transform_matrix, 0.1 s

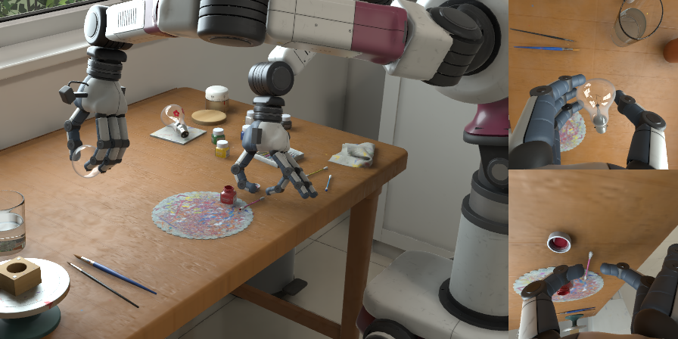R 457 213 18, -18 33 -93, -97 -20 12, 21, tips 0 -22 129, 23 103 129, 0 17 131, -23 103 129. L 622 515 148, 0 26 -97, 100 -1 0, 53, tips 0 39 144, 23 -20 146, 0 -32 147, -23 -21 146. Camera -349 1394 717, 52 -75 -41, -81 -59 4
right matrix: 0.146 -0.972 -0.184 0.457 -0.922 -0.201 0.331 0.213 -0.359 0.121 -0.926 0.018; gripper: 0.021; thumb: 0.000 -0.022 0.129; index: 0.023 0.103 0.129; middle: 0.000 0.017 0.131; ring: -0.023 0.103 0.129
left matrix: 0.006 1.000 -0.001 0.622 0.966 -0.005 0.260 0.515 0.260 -0.002 -0.966 0.148; gripper: 0.053; thumb: 0.000 0.039 0.144; index: 0.023 -0.020 0.146; middle: 0.000 -0.032 0.147; ring: -0.023 -0.021 0.146

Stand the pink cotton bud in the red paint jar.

right matrix: 0.145 -0.972 -0.183 0.457 -0.922 -0.200 0.331 0.214 -0.359 0.121 -0.926 0.017; gripper: 0.015; thumb: 0.000 -0.022 0.128; index: 0.023 0.102 0.130; middle: 0.000 0.014 0.129; ring: -0.023 0.102 0.130
left matrix: 0.005 1.000 -0.001 0.622 0.966 -0.005 0.259 0.514 0.259 -0.002 -0.966 0.148; gripper: 0.039; thumb: 0.000 0.030 0.143; middle: 0.000 -0.017 0.144; ring: -0.023 -0.020 0.145
